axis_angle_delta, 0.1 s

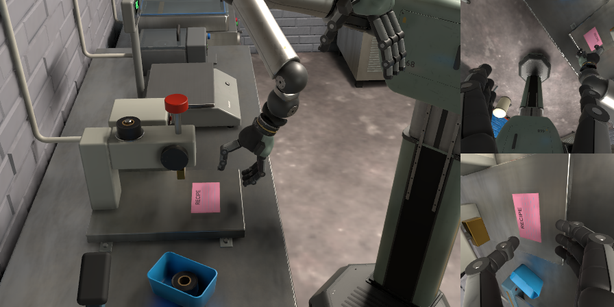R 494 -313 86, 36 -35 -87, -61 62 -50, 55, tips 0 -37 145, 23 35 146, 0 36 147, -23 35 146. L 486 -11 500, 0 0 -100, 0 -100 0, 126, tips 0 76 145, 23 -74 147, 0 -74 147, -23 -74 147. Camera 1307 421 902, -60 -56 -57, -68 74 -1

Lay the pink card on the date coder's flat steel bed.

done
